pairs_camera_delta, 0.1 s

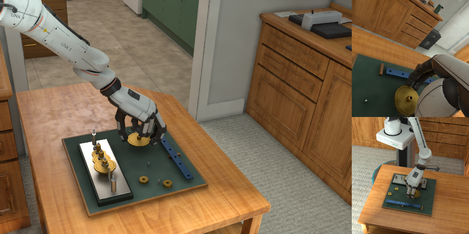R -118 64 1252, -6 84 53, 100 5 2, 67, tips 21 23 177, 34 110 178, 9 111 178, -14 58 85, -30 58 76. Base. Camera 792, 7 -85 -53

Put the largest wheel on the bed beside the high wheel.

position x=+3 y=-30 z=-20 rotation rx=-0.1 ry=+0.0 rz=+0.0 grip=-15 thumb thumb_x=+0 thumb_y=+12 thumb_z=-1 index index_x=+0 index_y=-5 index_z=+0 middle middle_x=+0 middle_y=-6 middle_z=-1 ring ring_x=-1 ring_y=+1 ring_z=-4 little little_x=+0 little_y=+1 little_z=-3 | base forward=+0 left=+0 turn_left=+0.0
